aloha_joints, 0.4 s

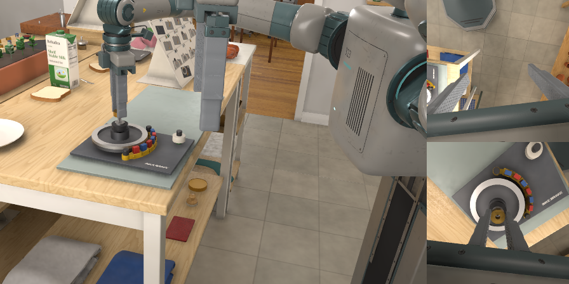R joints 95 44 -92 97 -87 91 -152, 635 -262 119, 0 0 -100, -42 91 0, 29. L joints 132 48 -100 116 124 -97 67, 459 243 353, 0 0 -100, 0 100 0, 128. Torso joints 713. Base. Camera 514 784 565, -12 -88 -45, -99 9 7
[2.312, 0.844, -1.753, 2.027, 2.172, -1.698, 1.178, 1.00, 1.653, 0.761, -1.608, 1.688, -1.514, 1.581, -2.648, 0.23, 0.713, 0.000, 0.000, 0.000]

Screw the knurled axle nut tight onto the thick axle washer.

[2.312, 0.844, -1.753, 2.027, 2.172, -1.698, 1.178, 1.00, 1.635, 0.763, -1.614, 1.690, -1.530, 1.564, -2.648, 0.00, 0.713, 0.000, 0.000, 0.000]
